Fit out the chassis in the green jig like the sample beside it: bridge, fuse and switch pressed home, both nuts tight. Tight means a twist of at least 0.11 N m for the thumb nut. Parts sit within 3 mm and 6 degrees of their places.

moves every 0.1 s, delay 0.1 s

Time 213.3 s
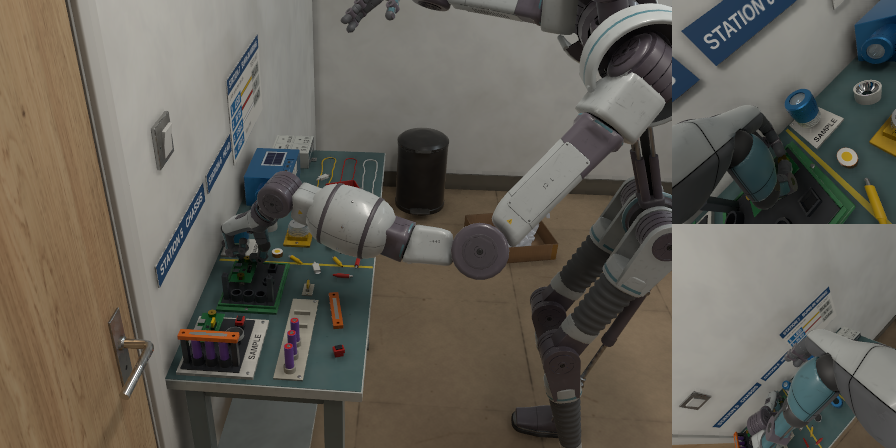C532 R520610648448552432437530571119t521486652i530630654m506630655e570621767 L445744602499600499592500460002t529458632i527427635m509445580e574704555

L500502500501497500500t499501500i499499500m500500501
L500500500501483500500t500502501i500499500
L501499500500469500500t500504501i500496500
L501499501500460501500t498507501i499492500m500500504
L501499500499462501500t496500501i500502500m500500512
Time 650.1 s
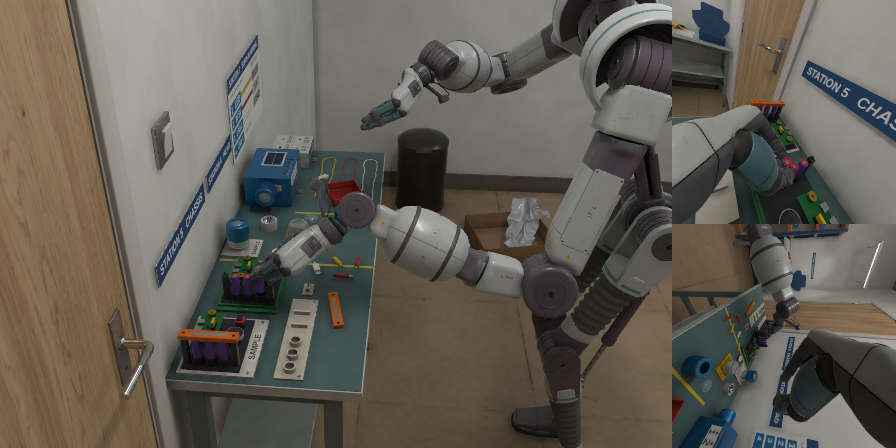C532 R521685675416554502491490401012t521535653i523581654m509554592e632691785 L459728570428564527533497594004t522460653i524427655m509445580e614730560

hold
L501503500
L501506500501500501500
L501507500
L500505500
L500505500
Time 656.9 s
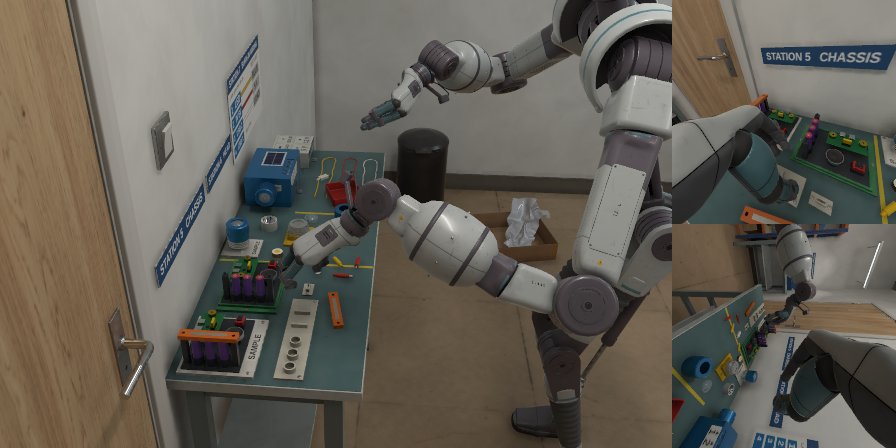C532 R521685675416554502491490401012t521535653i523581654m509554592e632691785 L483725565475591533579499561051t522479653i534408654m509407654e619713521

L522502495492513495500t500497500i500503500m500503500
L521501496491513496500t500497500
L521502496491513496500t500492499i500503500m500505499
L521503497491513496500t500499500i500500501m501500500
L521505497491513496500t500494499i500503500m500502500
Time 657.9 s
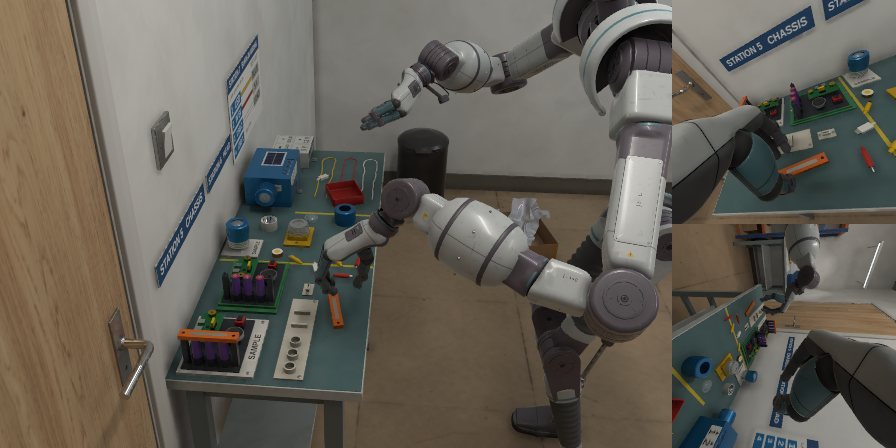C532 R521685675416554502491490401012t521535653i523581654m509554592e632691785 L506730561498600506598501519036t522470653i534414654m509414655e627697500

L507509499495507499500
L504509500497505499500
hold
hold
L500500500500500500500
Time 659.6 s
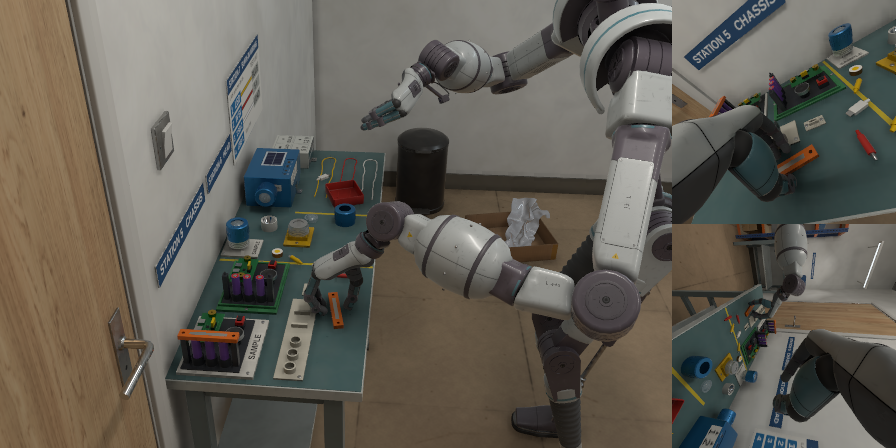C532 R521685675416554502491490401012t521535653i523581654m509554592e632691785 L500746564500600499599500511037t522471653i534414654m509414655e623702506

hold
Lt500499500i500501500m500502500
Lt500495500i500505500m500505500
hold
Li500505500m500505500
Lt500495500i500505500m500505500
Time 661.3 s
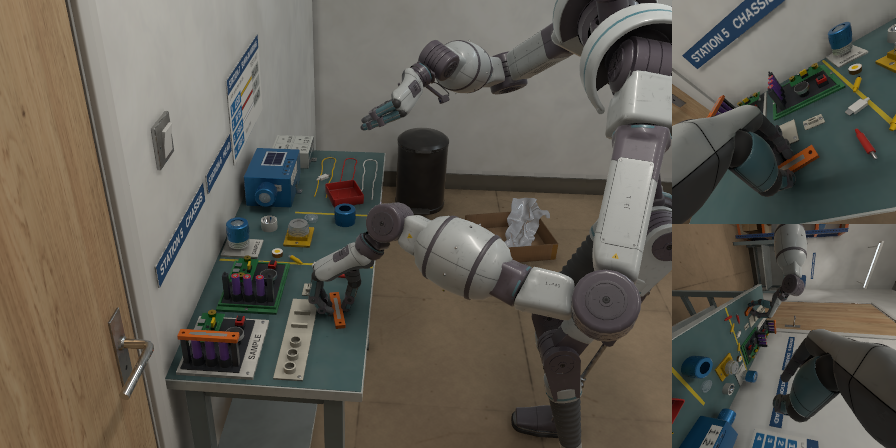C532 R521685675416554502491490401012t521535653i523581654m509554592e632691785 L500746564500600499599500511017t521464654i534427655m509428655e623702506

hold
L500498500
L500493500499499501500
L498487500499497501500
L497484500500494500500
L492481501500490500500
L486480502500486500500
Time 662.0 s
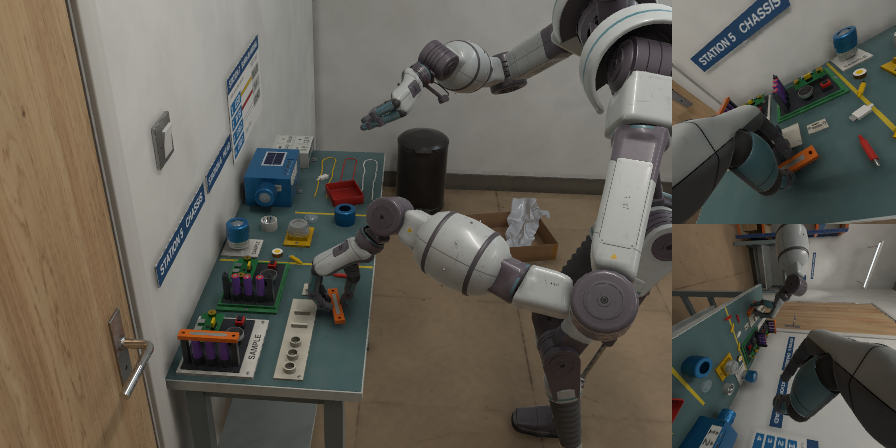C532 R521685675416554502491490401012t521535653i523581654m509554592e631691785 L499743564499600499599501513016t521464654i534427655m509427655e622702507

L480479504500483500500
L477480504500481500500e468508526
L475480505499481500500
L473481504499481500500
L473482505500481500500
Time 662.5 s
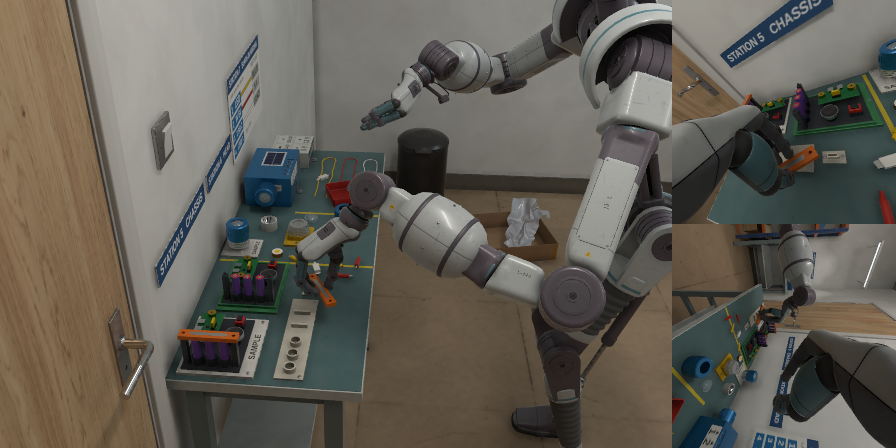C532 R521685675416554503491490401012t521535653i523581654m509554592e631691785 L490732565499600499591501542016t521464654i534427655m509427655e609706517

L472483505500480500500
L472484505499480500500
L472485505499481500500
L472486504499481500500
L472487504500481500500
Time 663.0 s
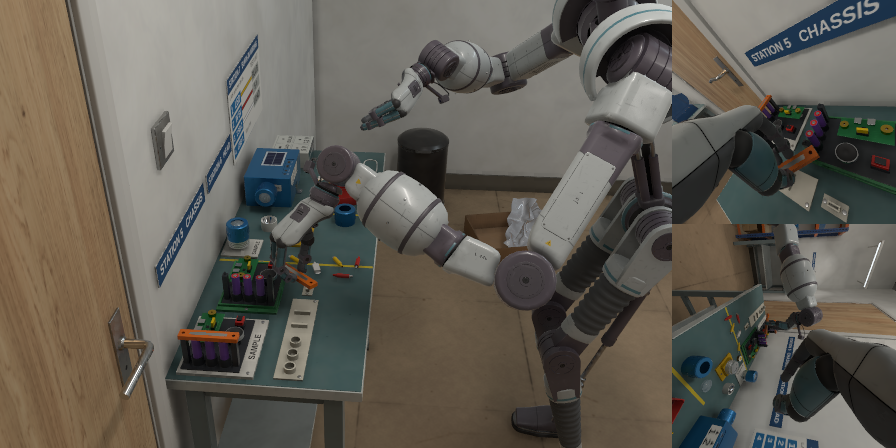C532 R521685675416554503491490401012t521535653i523581654m509554592e631691785 L476724567499600500571501570016t521464654i534427655m509427655e591707534

L472487504500481500500e464487531
L472488505499481500500
L472490504499481500500
L473492505499481500500
L475494504499481500500
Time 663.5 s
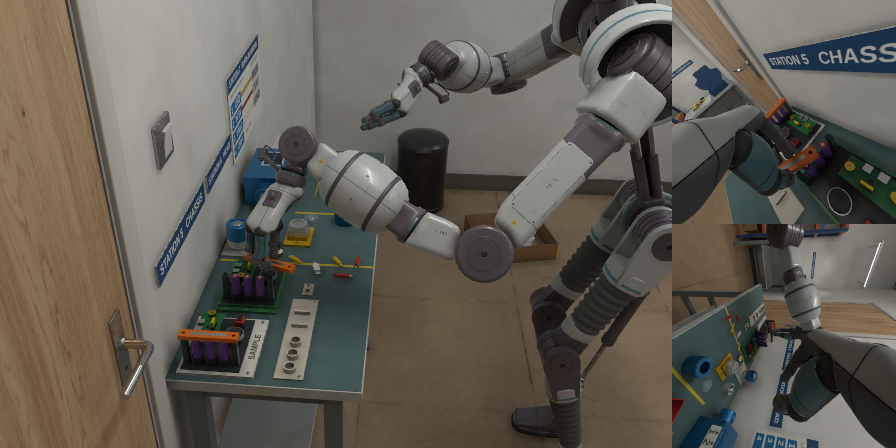C532 R521685675416554503491490401012t521535653i523581654m509554592e631691785 L462718569500600500544500590016t521464654i534427655m509427655e574701551

L477496504499481501500
L481502503500482501500
L486506503500485500500
L492511501500490500500
L496513500499495501500
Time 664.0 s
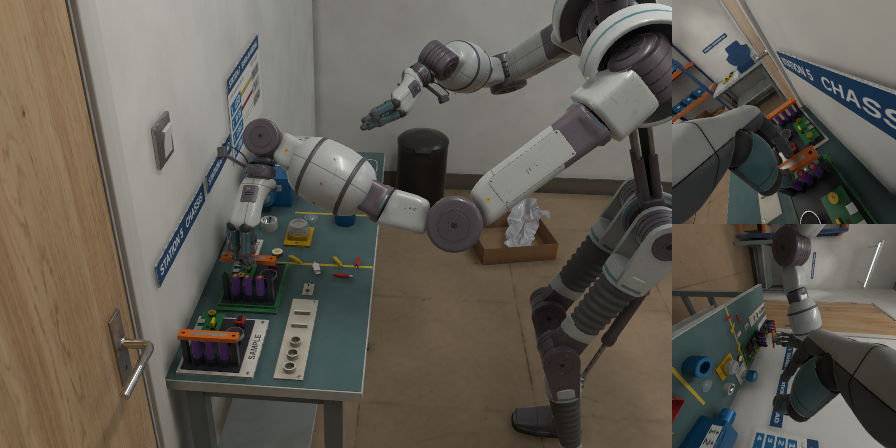C532 R521685675416554503491490401012t521535653i523581654m509554592e631691785 L451717571500600501514500599016t521464654i534427655m509427655e561693566

L499510500i498508497
L500504500
hold
hold
hold
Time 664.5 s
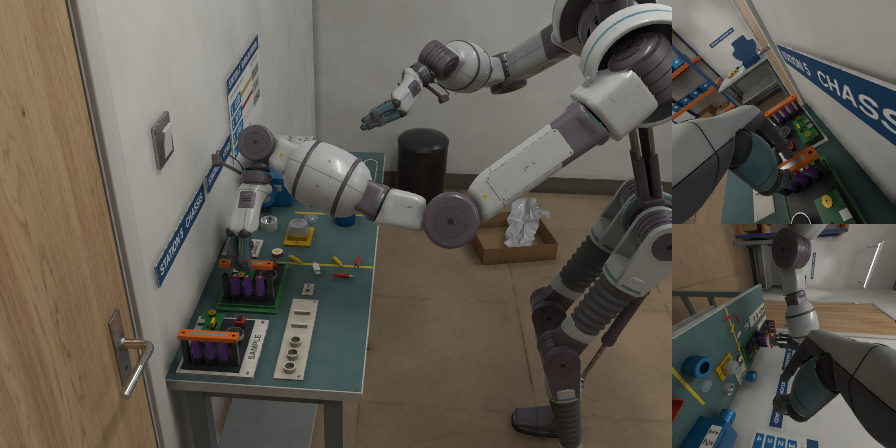C532 R521685675416554502491490401012t521535653i523581654m509554592e631691785 L450721571499600500509500600016t521464654i533427655m509427655e561693568

L500504500
L500509500
L500511500501501499500
L500508500
L500505500
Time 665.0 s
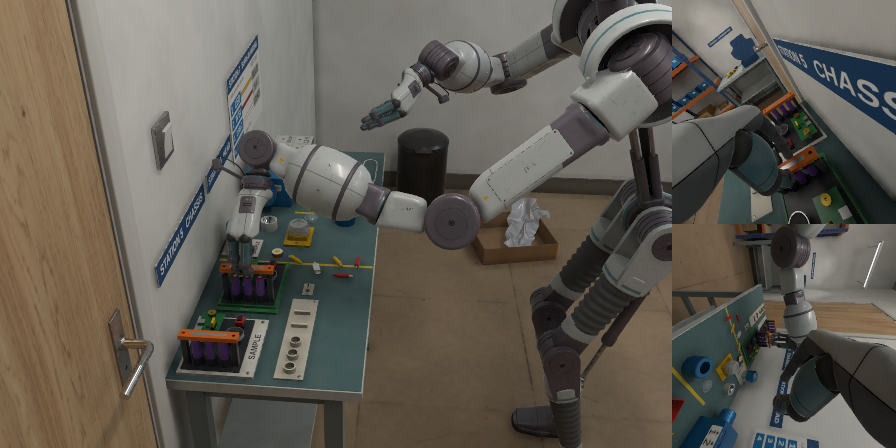C532 R521685675416554502491490401012t521535653i523581654m509554592e631691785 L450724571500600500510500600016t521464654i533427655m509427655e561694568

L500505500
L500505500
L500505500
hold
hold
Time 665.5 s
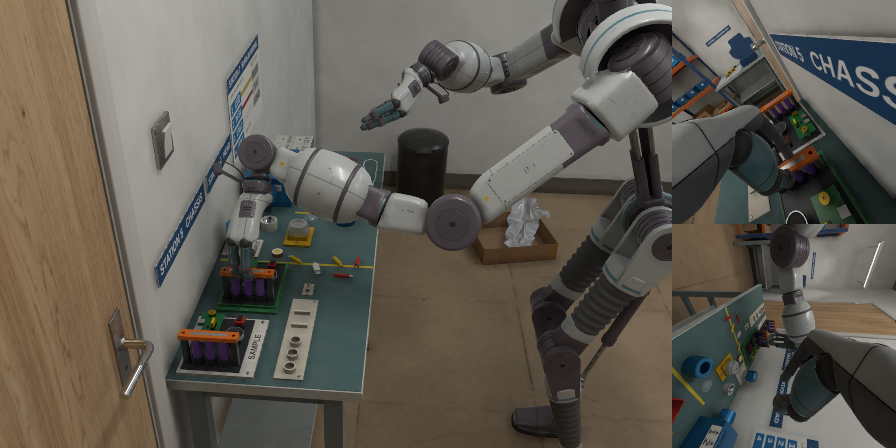C532 R521685675416554502491490401012t521535653i523581654m509554592e631691785 L450727571500600500510500599016t521464654i533427655m509427655e562695569

hold
L500501500
L500502500t501487497i499506498m500505498
Lt500496499i500502499m500502499
Lt500501500i500499500m500499500
hold
Lt500501500i500499500m500499500
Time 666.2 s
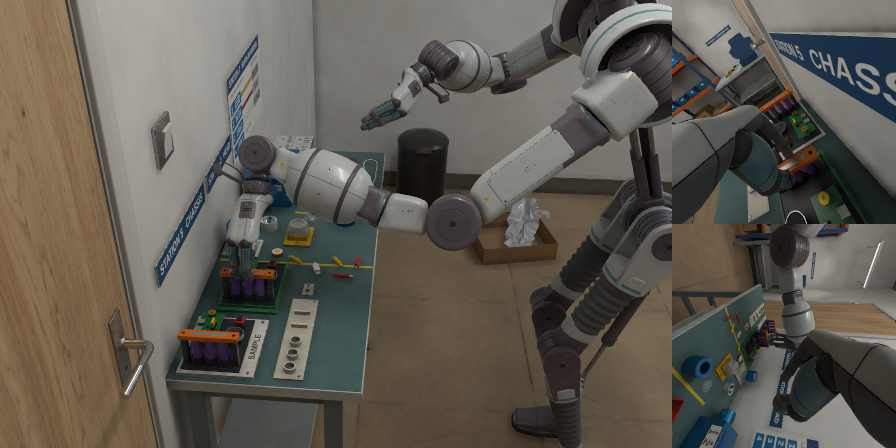C532 R521685675416554502491490401012t521535653i523581654m509554592e631691785 L450727571500600500510500599018t521465654i533426655m509426655e562695569

Li500499500m500499500
Lt500503500i500497500m500497500
Lt500506500i500491500m500491500
Li500492500
Lt501501499
Lt501497499
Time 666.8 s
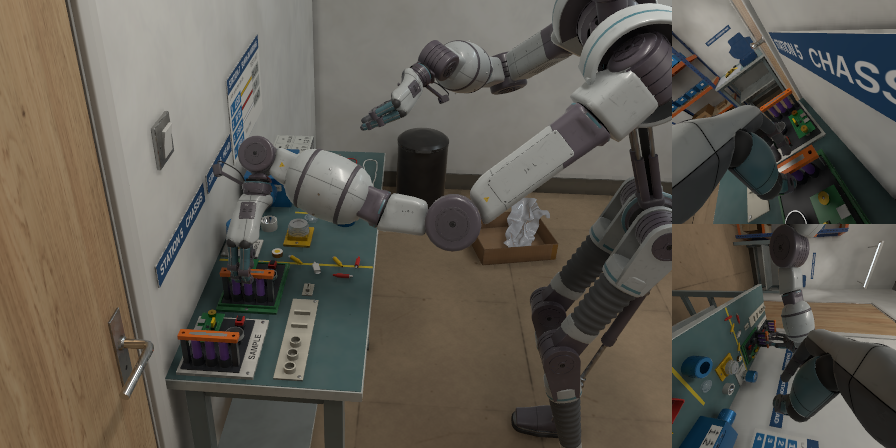C532 R521685675416554502491490401012t521535653i523581654m509554592e631691785 L450727571500600500510500599034t521471654i533417655m509417655e562695569

hold
hold
Lt500499500
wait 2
L500496501e498497497
L501493502499499500500
L500490502
L500491502500499499500
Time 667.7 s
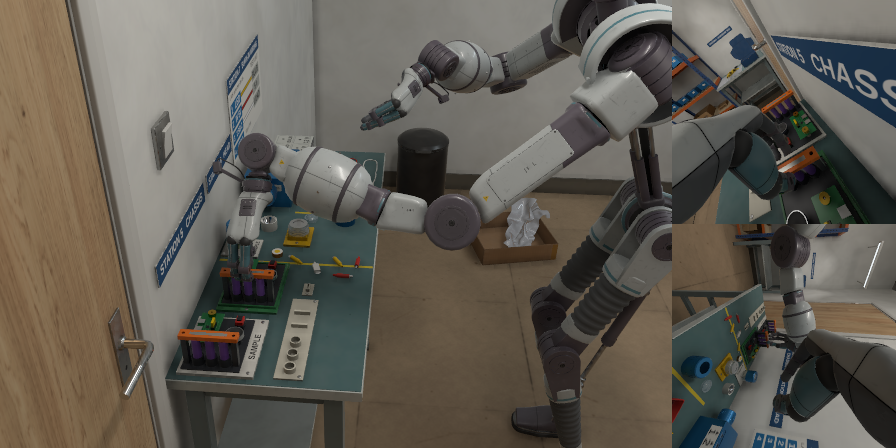C532 R521685675416554502491490401012t521535653i523581654m509554592e631691785 L451725571500600500509500600031t521468653i533417655m509416655e562694568

hold
hold
L501501500500500500500
Lt500499500i500502500m500503499
Lt500495500i500505500m500506499
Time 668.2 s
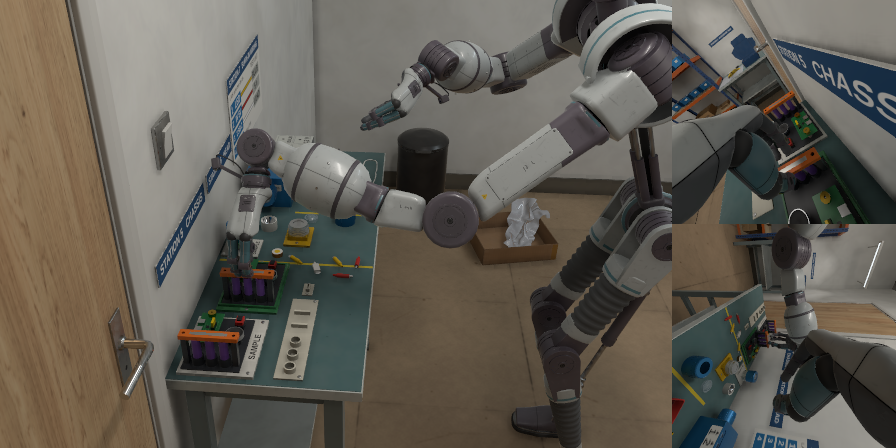C532 R521685675416554502491490401012t521535653i523581654m509554592e631691785 L451723572500600500509500600031t521468653i533417655m509417655e561693569

Lt500492500i500509500m500509500
Lt500490500i500510500m500510500
Lt500491500i500506500m500504500
Lt500497500i500504500m500504500
Li500501500m501500500
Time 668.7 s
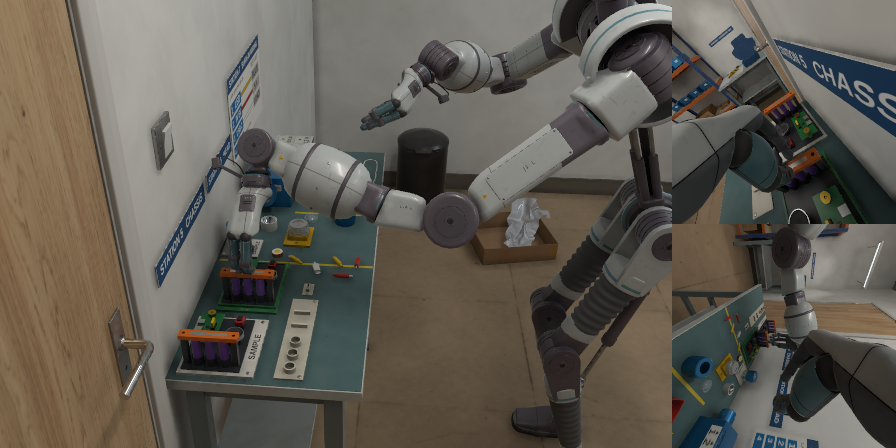C532 R521685675416554502491490401012t521535653i523581654m509554592e631691785 L451723572500600500509500600009t522457653i533427655m509427654e561693568

Lt500498499i500503499m500503499
Lt500499500i500501500m500501500
L500502500i500501500
L500504500t500496499i500502499m500502499
L500507500t500500501i501500500m500500501
L500508500t500500501i500499500m500499500
L500511500
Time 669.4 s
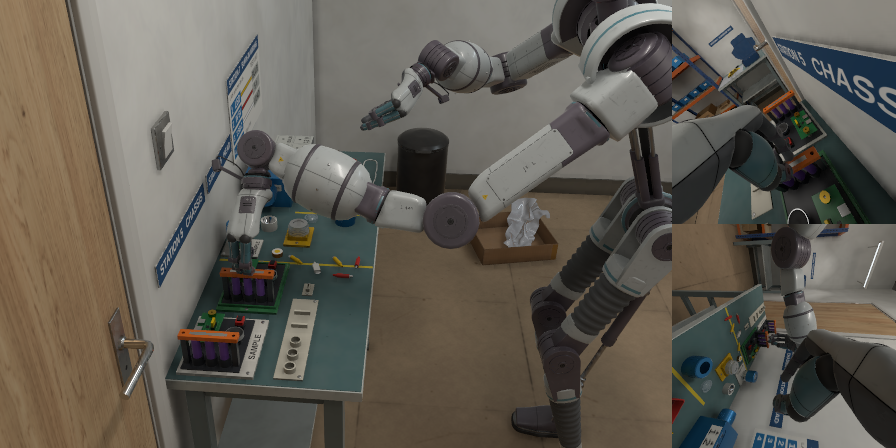C532 R521685675416554502491490401012t521535653i523581654m509554592e631691785 L451725572500600500509500600003t522454653i534431654m509430654e561694569

L500515500
L500519500i500498501m500499501
L500523501
L500527501
L500529501t500500499m500498502
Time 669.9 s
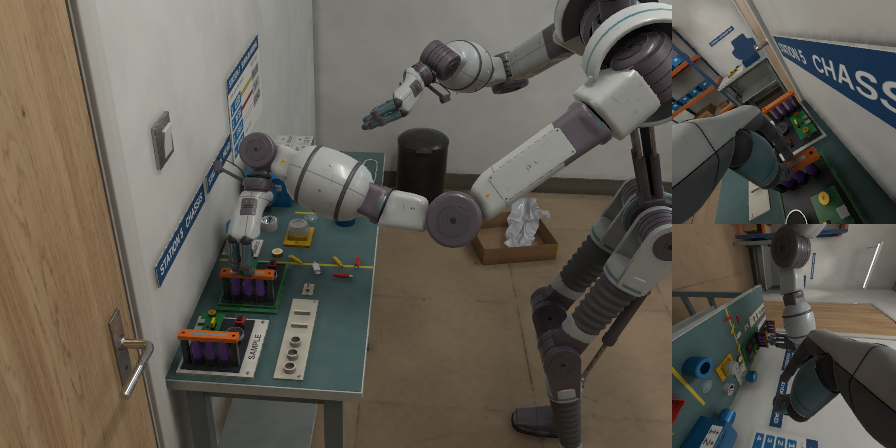C532 R522684675416553502491490401012t521535653i523581654m509554592e632691785 L450725571499600499509501600004t521455654i533431654m509430653e562694569

L500530501i501496502
L500530501i501495502m501497503
Li501495502m501496503
Lt501494499i500498501m500498502
Lt501489497i500501500m500500501
Lt501487497m500501500
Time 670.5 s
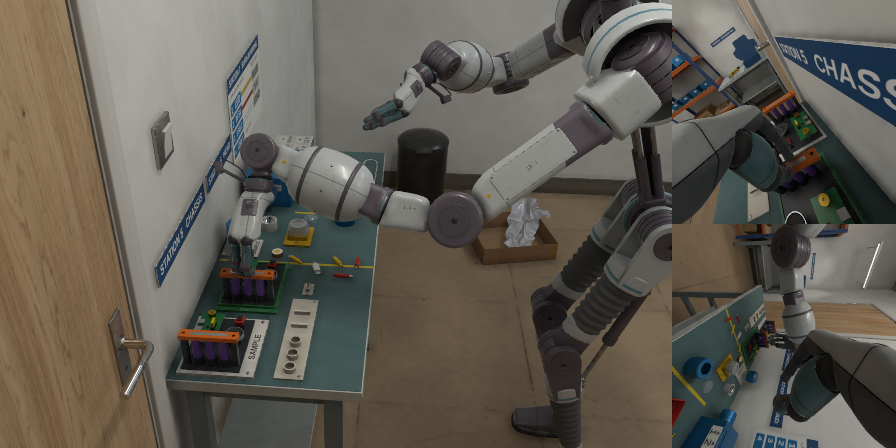C532 R522685675416554502491490401012t521535653i523581654m509554592e632691785 L450726571497600498508502600004t521456653i533433653m509431652e562694569

Li499502500
L500526502t501490497
L500520502t501491497
L500514502t501493498i500501500m500500501
L500507501t501502499i500494500m500493501
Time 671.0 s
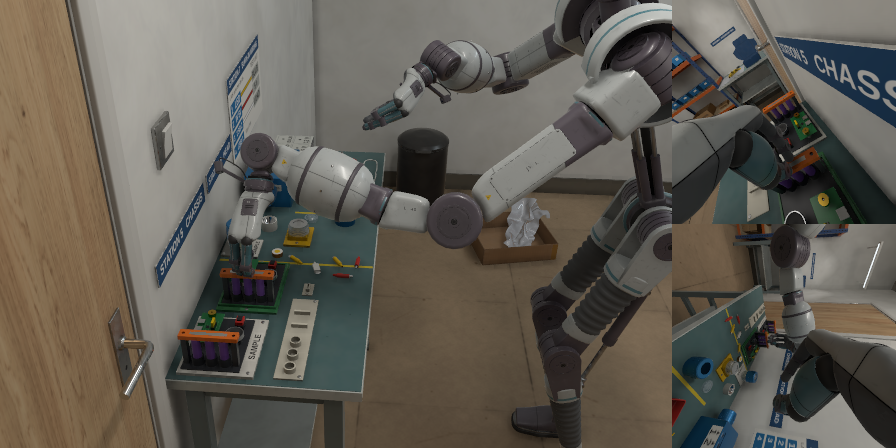C532 R522685675416554502491490401012t521535653i523581654m509554592e632691785 L450726571497600499508502600000t521452652i533432653m509432652e562695569

L500500501t500512501i501487501m500487502
L500494501t500516501i501485501m500485502
L500492500t500506501i501495502m500497502
L501493500t500502501i500499501m500500501
Lt500503500i500498500m500498500
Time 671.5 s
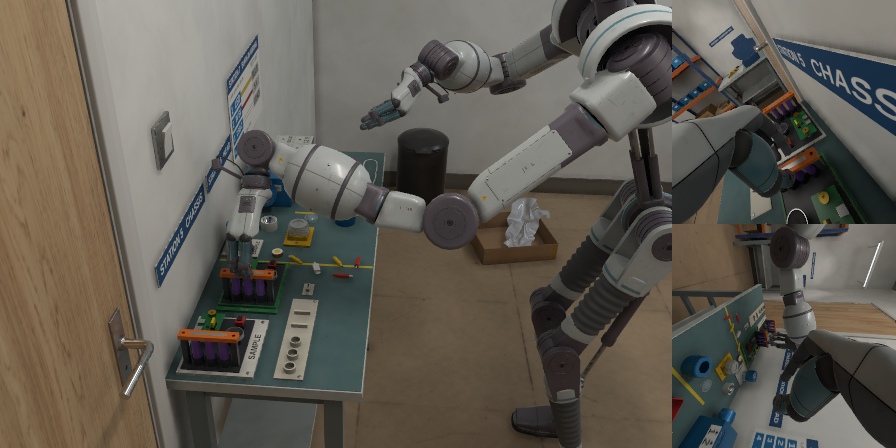C532 R520684675416554502491490401012t521535653i523581654m509554592e631691785 L450723572500600500509500600025t521464653i534419654m509419654e561694569

Lt500507500i500494500m500493500
hold
hold
hold
hold
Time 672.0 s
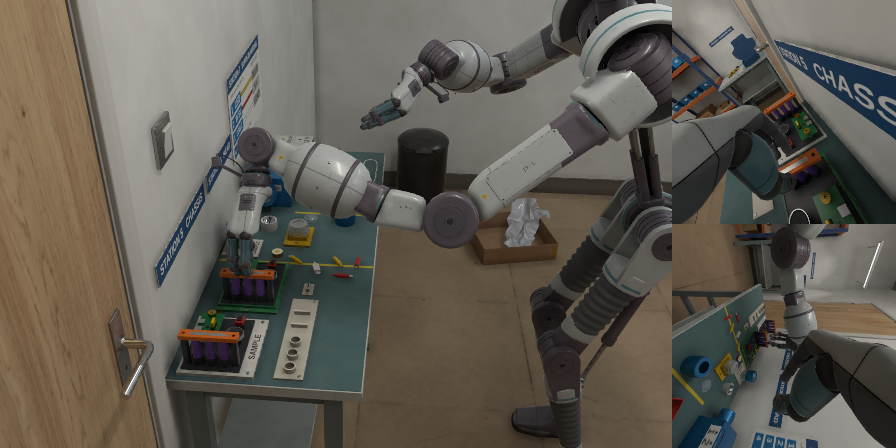C532 R521684675416554502491490401012t521535653i523581654m509554592e631691785 L450723572500600500509500600034t521469653i534415655m509414655e561693569

L500506500
L500512500
L500515500
L500512500
L500506500
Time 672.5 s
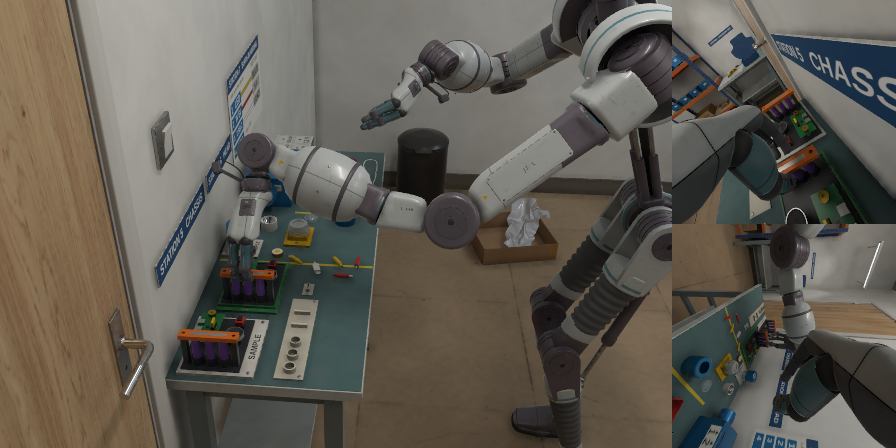C532 R521684675416554502491490401012t521535653i523581654m509554592e631691785 L450726572501600500509500600035t521470653i534415655m509414655e561694570

hold
hold
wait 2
L500503500e500499497
hold
hold
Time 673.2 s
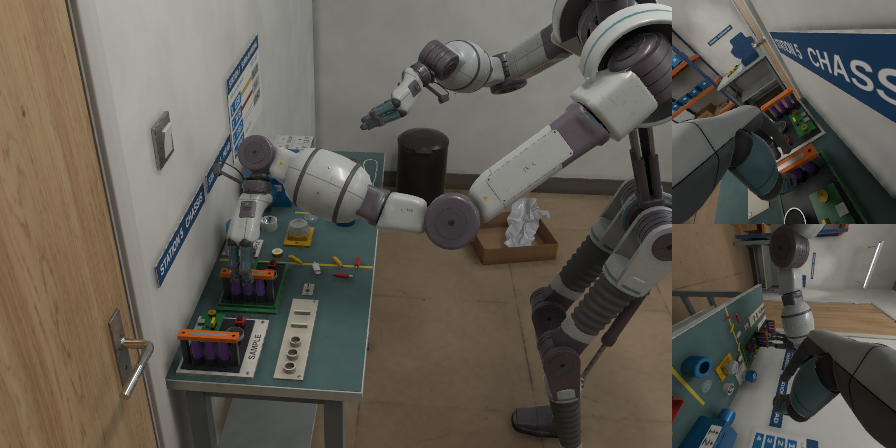C532 R521684675416554502491490401012t521535653i523581654m509554592e631691785 L450727572500600500509500600035t521470653i534415655m509414655e562694569

hold
Lt500497500i500503500m500502500
Lt500494500i500506500m500506500
Li500506500
Lt500495500i500506500m500506500
Lt500496500i500506500m500506500
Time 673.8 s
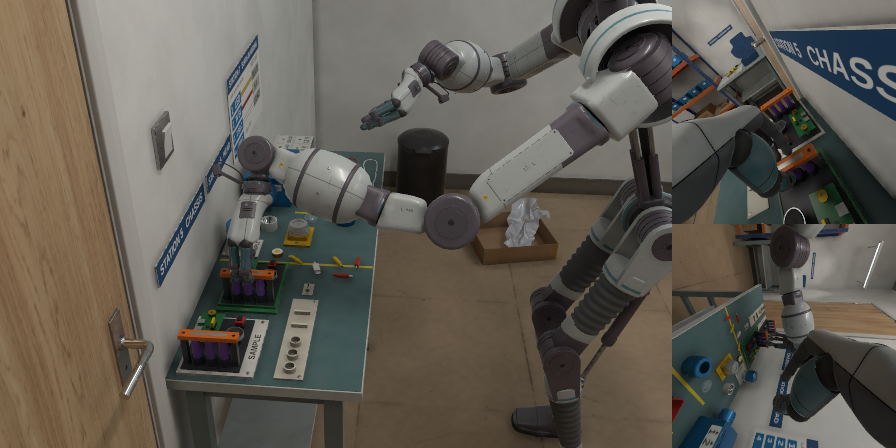C532 R521685675416554502491490401012t521535653i523581654m509554592e631691785 L450728572500600500509500600025t521465653i534420655m509419655e562694569

Lt500496500i500504500m500506500
Lt500500499i499503499m500501499
Lt500498499i499503499m500501499
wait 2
L501499500
L501497500
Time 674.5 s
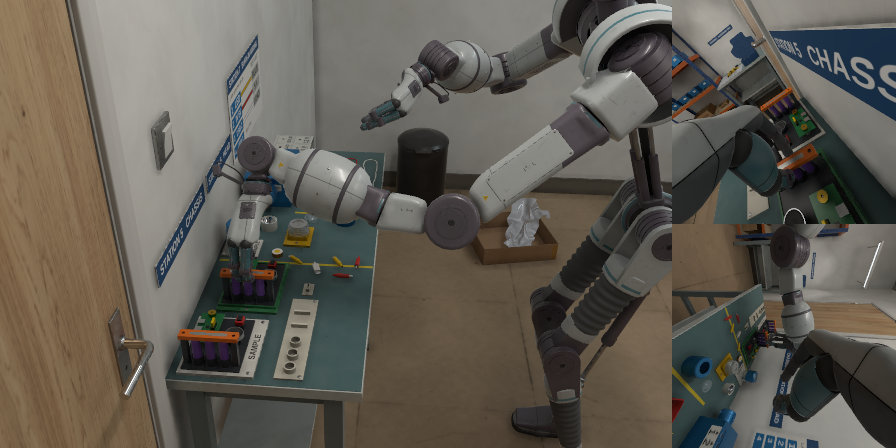C532 R521685675416554502491490401012t521535653i523581654m509554592e631691785 L450728571500600500509500600020t521463653i534423655m509423655e562694569

L500496500
hold
hold
hold
Lm500501499
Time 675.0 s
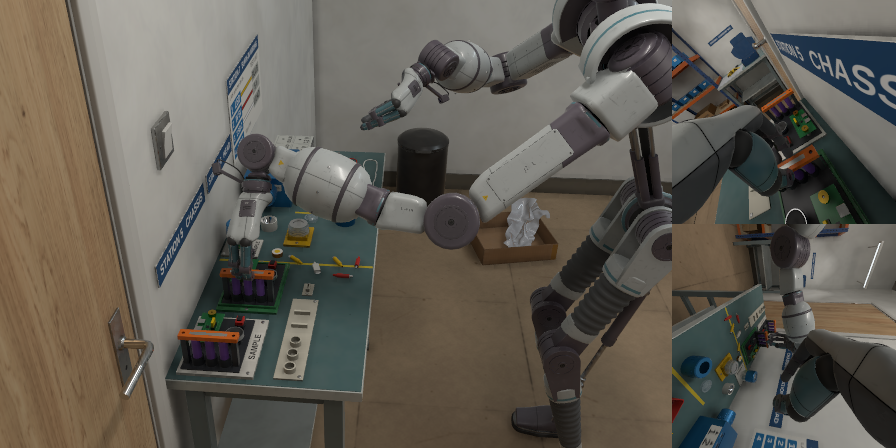C532 R521685675416554502491490401012t521535653i523581654m509554592e631691785 L451726571500600500509500600017t521461653i534424655m509423655e561694569

hold
L500496501
L500488501t500503500i500498499m500497500
L503480500500503502500i500496500m500496501
L507477499501507504500t500507501i500491500m500492501
L514479498502512507500t500509500i500489500m500491500
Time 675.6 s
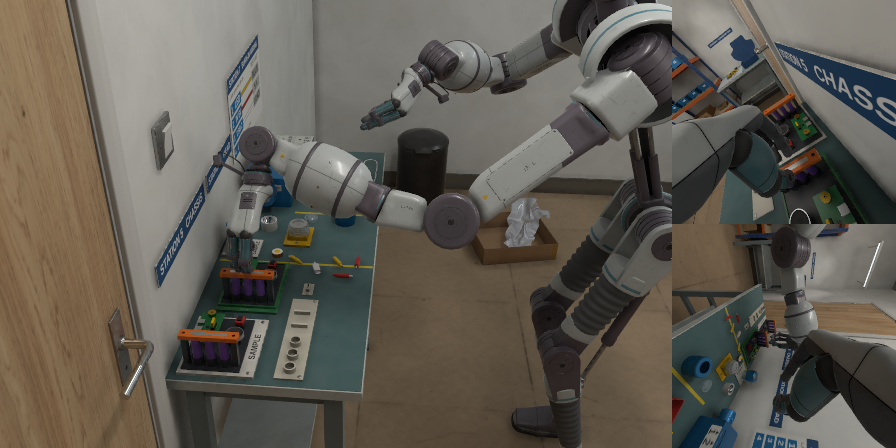C532 R521685675416554502491490401012t521535653i523581654m509554592e631691785 L451721572499600500511500599022t521464653i534422655m509421654e561693568

L520479499502515509500t500511500i500489500m500489500
L525481498503517510500t500510500i500490500m500490500
L527481499504517509500e534519463
L529483498504517509500
L529484498505517509500
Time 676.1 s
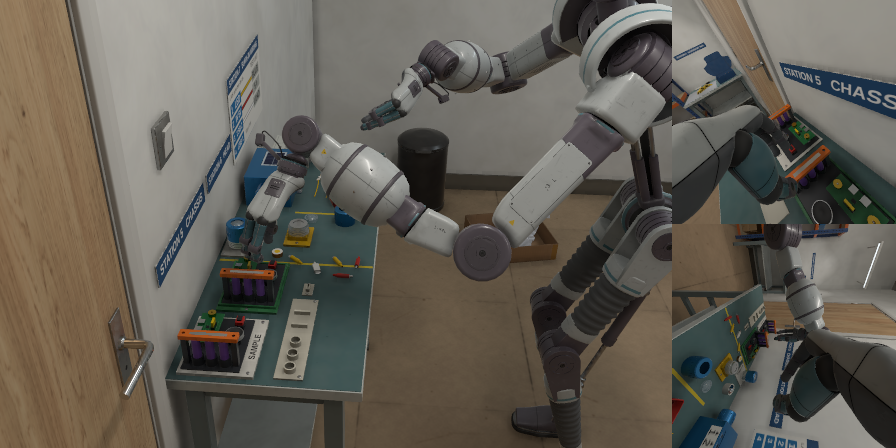C532 R521685675416554502491490401012t521535653i523581654m509554592e632691785 L461710572484598506537500593050t521477653i534407655m509407655e575703553

L530486498505517509500
L529485498506517508500
L530487498507517508500
L530488497507517507500e540508468
L530489497508517507500e540506468
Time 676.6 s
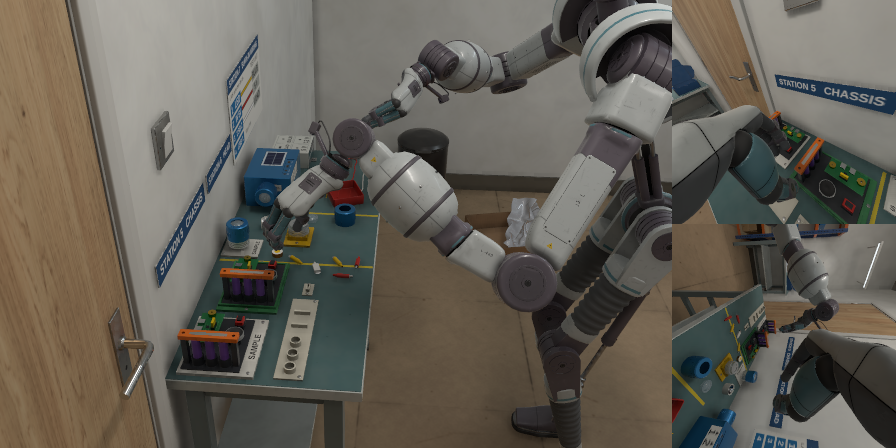C532 R521685675416554502491490401012t521535653i523581654m509554592e632691785 L476703572473594521563501577051t521478653i534407655m509406655e594710537

L528488497508517507500
L528490497509518506500
L528490497509518506500
L528492497510517506500
L527494497510517505500
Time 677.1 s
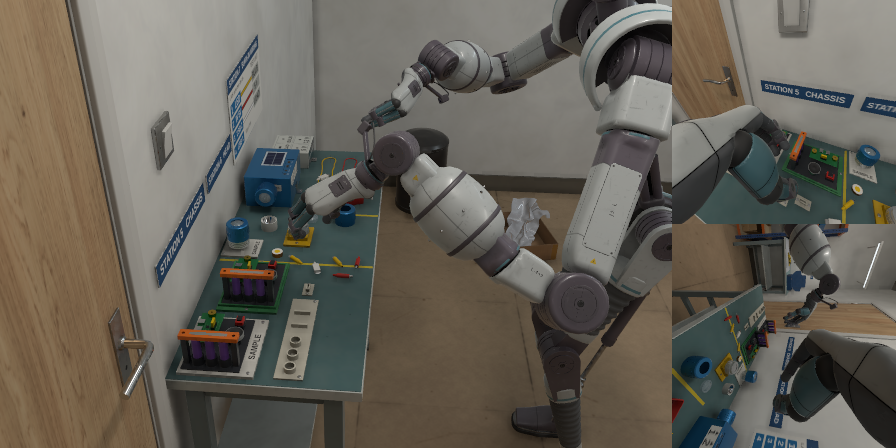C532 R521685675416554502491490401012t521535653i523581654m509554592e631691785 L489697572472587540582501557051t521478653i534407655m509406655e614712523

L525495497510517504500
L524496496510517504500
L521500497510516503500
L518503497510515502500
L512506498508513502500
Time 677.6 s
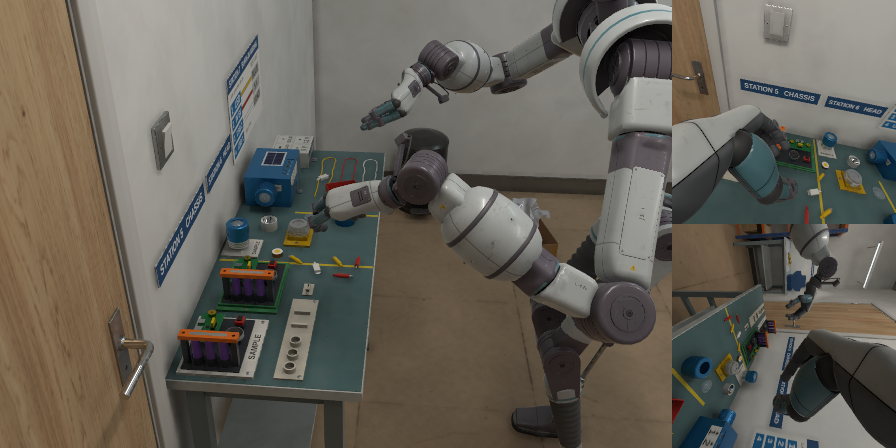C532 R521685675416554502491490401012t521535653i523581654m509554592e631691785 L502694572480578560595501531051t521478653i534407655m509406655e632712514

L507507498506509501500
L502507499504506500500
hold
hold
hold
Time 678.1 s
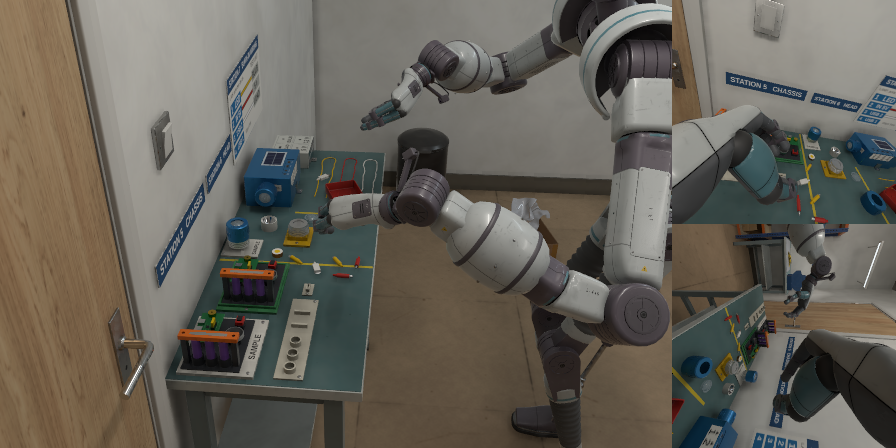C532 R521685675416554502491490401012t521535653i523581654m509554592e631691785 L506697572489572569599500516051t521478653i534407655m509406655e637712512

hold
hold
L500500500
L500499500
hold
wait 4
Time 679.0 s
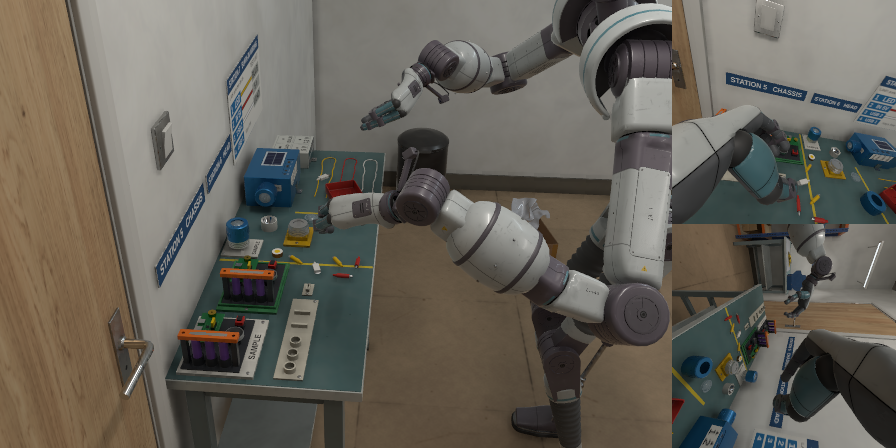C532 R521685675416554502491490401012t521535653i523581654m509554592e631691785 L506696572489572569599500516051t521478653i534407655m509406655e637711512

hold
hold
hold
hold
hold
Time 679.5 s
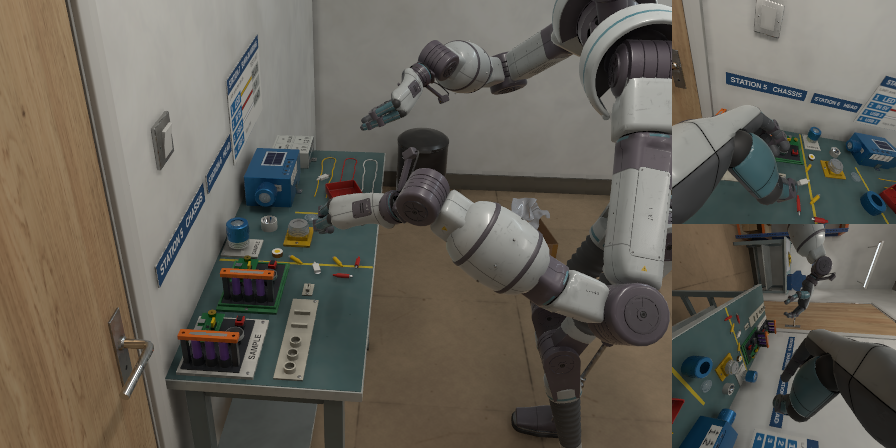C532 R521685675416554502491490401012t521535653i523581654m509554592e631691785 L506696572489572569599500516051t521478653i534407655m509406655e637711512

done
